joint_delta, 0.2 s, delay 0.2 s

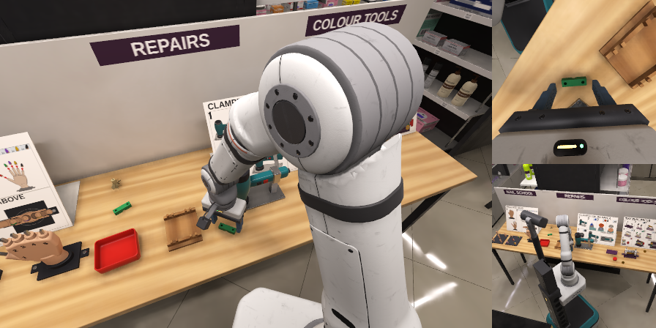R joints -51 22 128 0 30 58, 312 309 40, 0 -1 -100, 13 99 -1, 70. Torso joints 479. Base. Camera 0 170 669, 65 17 -74, 25 -97 0

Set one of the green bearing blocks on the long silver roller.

R500532505500463500500 B500500500
